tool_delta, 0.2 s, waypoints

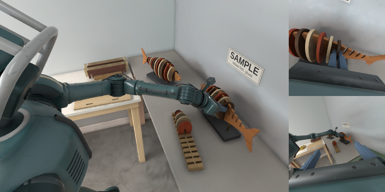R 133 365 19, 15 8 98, 99 2 -16, 110. L 290 552 614, 80 56 21, 26 0 -97, 6. Base. Camera 681, -5 60 80, 100 8 0

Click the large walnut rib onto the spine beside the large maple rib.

R500500500 L503500498500501500494 B500500500
